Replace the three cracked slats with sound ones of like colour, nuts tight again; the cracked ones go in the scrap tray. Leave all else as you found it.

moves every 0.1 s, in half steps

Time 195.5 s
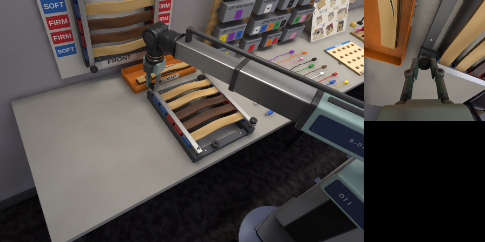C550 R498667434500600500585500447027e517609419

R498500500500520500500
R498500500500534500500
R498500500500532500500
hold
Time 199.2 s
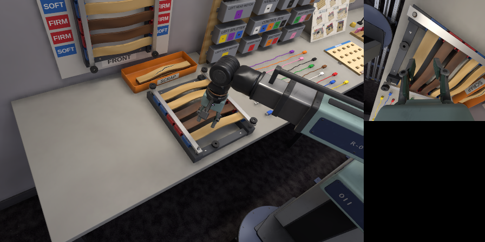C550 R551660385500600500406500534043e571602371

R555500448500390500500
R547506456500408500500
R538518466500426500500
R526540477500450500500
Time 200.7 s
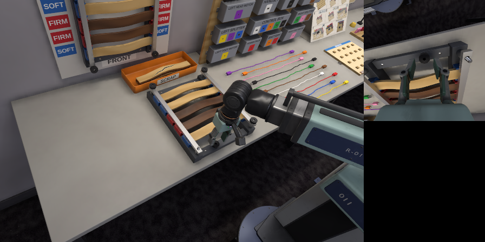C550 R561672375500600500407500462043e582611362

R500526500
R500536500
R500534500
R500522500
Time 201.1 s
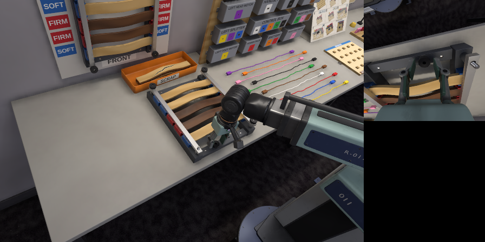C550 R561677375500600500407500462043e582615362

hold
R500502500
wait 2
R500500500500500500460
R500500500500500500460
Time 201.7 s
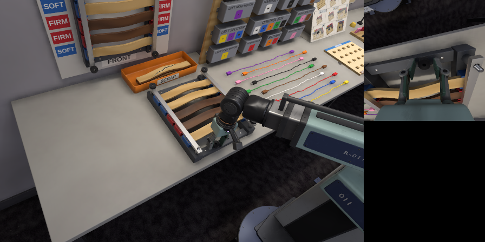C550 R561679375500600500407500462043e582617362

R500500500500500500460
hold
R500500500500500500470
hold
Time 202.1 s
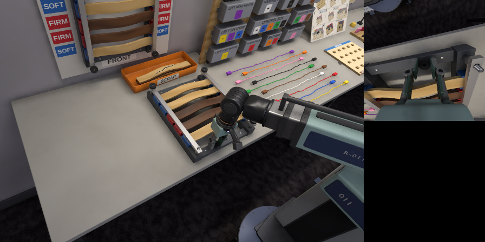C550 R561679375500600500407500462029e582617362

R500492500
R500480500
R500458500
R500434500
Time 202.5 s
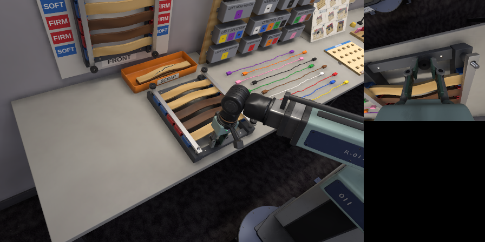C550 R561675375500600500407500462028e582614362

R496420498500496500500
R487420491500490500500
R470438481500476500500
R450462467500462500500
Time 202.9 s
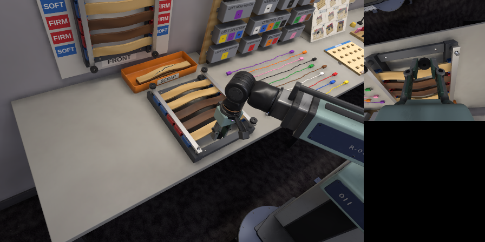C550 R560663374500600500409500459028e580603361

R435484459498450500500
R428496454498444500500
R433500457498448500500
R444502464500456500500
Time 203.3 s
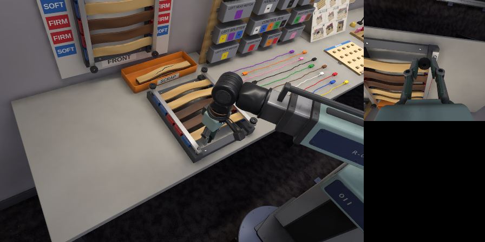C550 R548660366501600500428500431028e570601356

R461508476500470502500
R481518488
R493520495
R498514498500498500500
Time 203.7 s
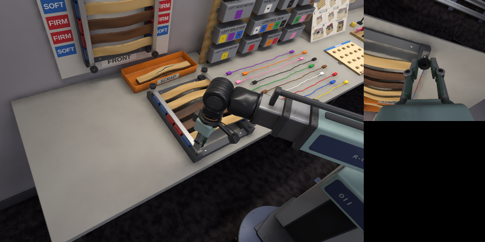C550 R543662363500600500438500422028e566603353

hold
R500500500
hold
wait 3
R500506500
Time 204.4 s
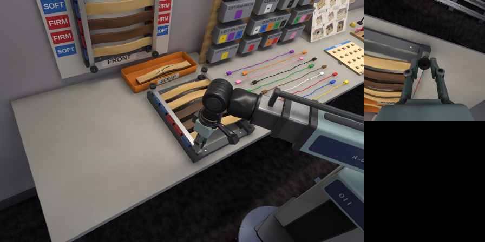C550 R543663363500600500438500421028e565604353

R500514500
R500518500
R500518500
R500512500
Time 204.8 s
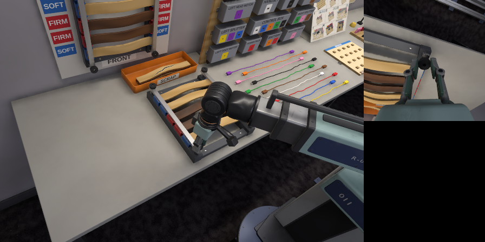C550 R543665363500600500438500421028e565606353

hold
hold
R500502500500550500500
R500502500500600500500
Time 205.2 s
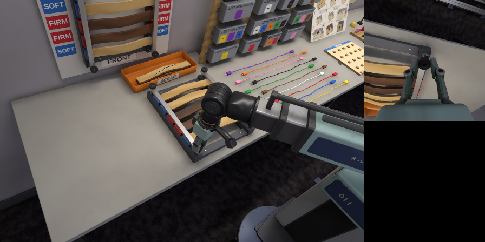C550 R543666363500600500427500432028e565607353

R500502500500636500500
R500502500500644500500
R500502500500646500500
R500502500500646500500
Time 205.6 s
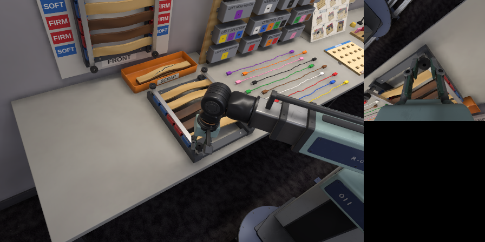C550 R542666363500600500401500512028e565607353

R500502500500646500500
R500502500500646500500
R500502500500646500500
R500502500500646500500
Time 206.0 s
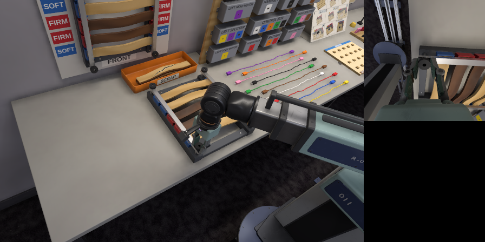C550 R542666363500600500447500585028e565607353

R500502500500646500500
R500502500500646500500
R500502500500646500500
R500502500500646500500
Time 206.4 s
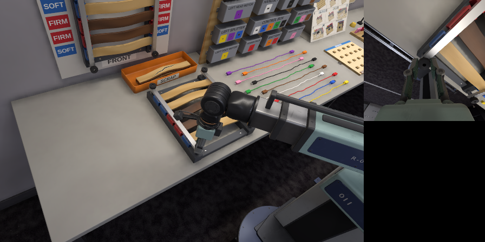C550 R542666363500600500533500594028e565607353

R500502500500646500500
R500502500500646500500
R500502500500646500500
R500502500500646500500
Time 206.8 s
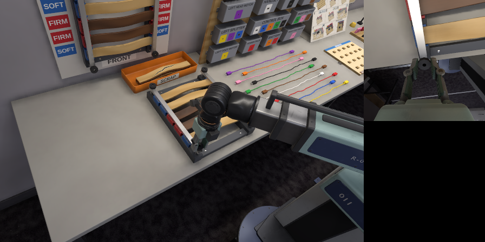C550 R542666363500600500594500533028e565607353

R500502500500646500500
R500502498500646500500
R500502498500646500500
R500502498500646500500
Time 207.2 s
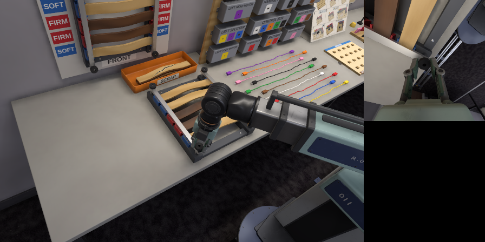C550 R543666363500600500585500447028e565607353

R500502500500646500500
R500502500500646500500
R500502500500646500500
R500502500498638500500
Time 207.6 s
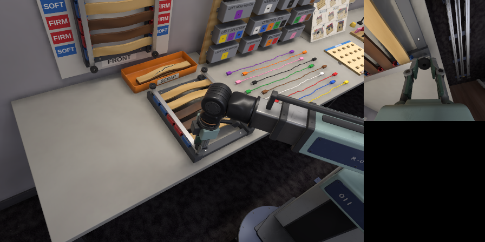C550 R543666363500600500512500401028e565607353

R500502500498598500500
hold
hold
hold
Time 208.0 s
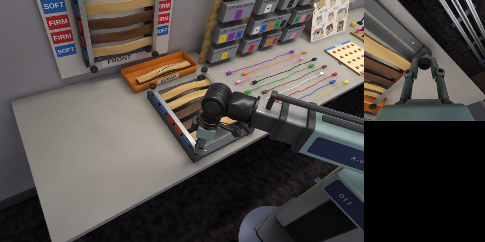C550 R543666363500600500480500402028e565607353

R498502500500500500500
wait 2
R500502500500488500510
R500502500500468500500
R500502500498428500500
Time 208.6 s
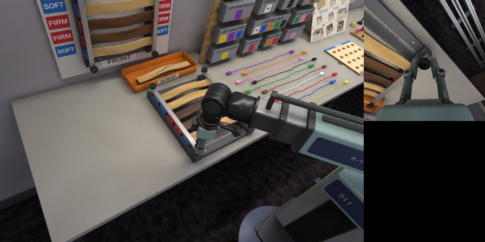C550 R543666363500600500487501401038e565607353

R500500500498390500500
R500500500500366500500
R500500500500356500500
R500500500500354500500
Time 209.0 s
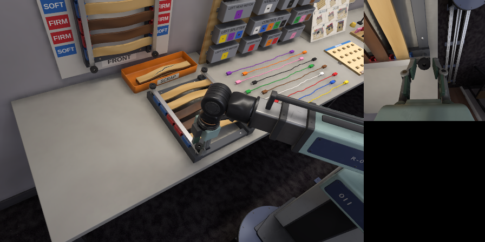C550 R543667363500600500557500418039e565607353

R500500500500352500500
R500500500500354500500
R500500500500354500500
R500500500500354500500
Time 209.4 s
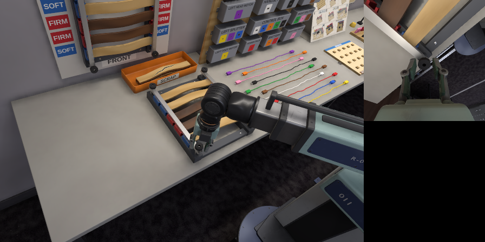C550 R543667363500600500598500482039e565607353

R500500500500352500500
R500500500500352500500
R500500500500354500500
R500500500500354500500
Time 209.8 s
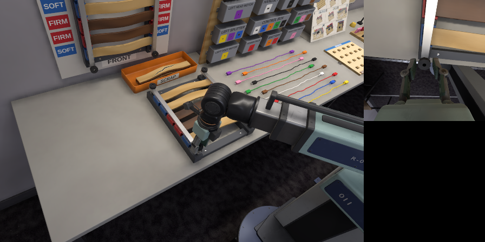C550 R543667363500600500567500574039e565607353

R500500500500354500500
R500500500500354500500
R500500500500354500500
R500500500500354500500
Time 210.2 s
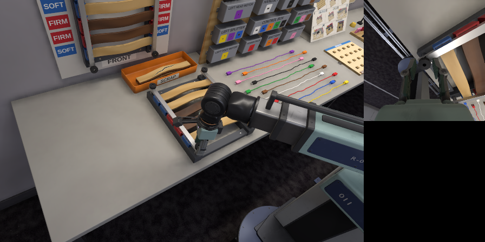C550 R543666363500600500485500599039e565607353

R500500500500352500500
R500500500500352500500
R500500500500352500500
R500500500500354500500
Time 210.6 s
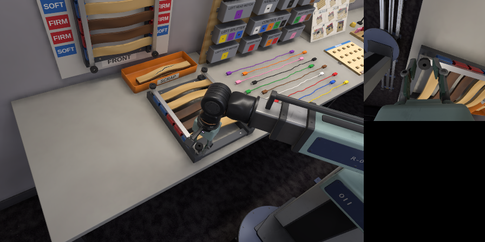C550 R543666363500600500413500549039e565607353

R500500500500354500500
R500500500500354500500
R500500500500362500500
R500500500500404500500
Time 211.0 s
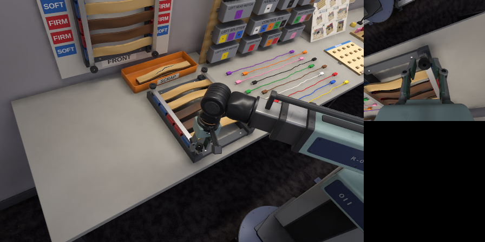C550 R543666363500600500404500473039e565607353

R500500500500450502500
hold
hold
hold
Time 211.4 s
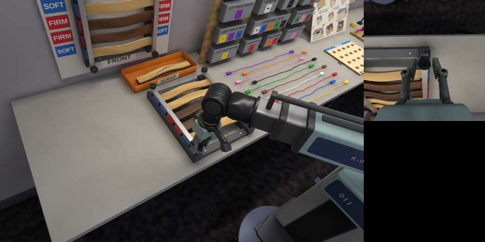C550 R543666363500600500417500444039e566607353

R500500500500512500461
R500500500500532500500
R500500500500572500500
R500500500500610498500
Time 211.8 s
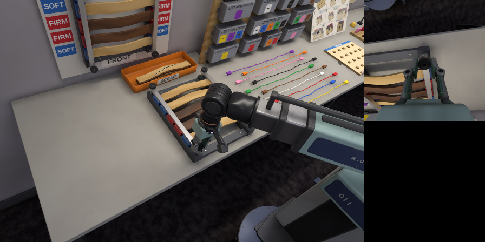C550 R543666363500600500408500460029e566607353

R500500500500634500500
R500500500500644500500
R500500500500646500500
R500500500500646500500
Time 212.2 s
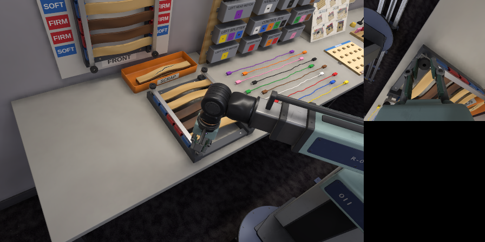C550 R542667363500600500409500542028e565607353

R500500500500646500500
R500500500500646500500
R500500500500648500500
R500500500500648500500
